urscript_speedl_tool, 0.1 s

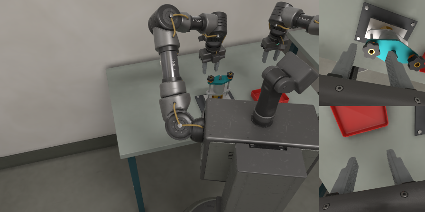R 506 937 1133, 0 100 0, -97 0 -25, 48. L 208 937 1065, 0 100 0, 95 0 31, 48. Base. Camera 1172, -3 74 67, 100 4 0

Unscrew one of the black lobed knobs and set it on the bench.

speedl(in_tool([0.000, 0.000, 0.000, 0.00, 0.00, 0.00]), a=5) # right
rq_move(143) # right
speedl(in_tool([-0.031, 0.009, 0.073, 0.00, 0.00, 0.00]), a=5) # left
rq_move(143) # left
set_base([0.000, 0.000, 0.00])
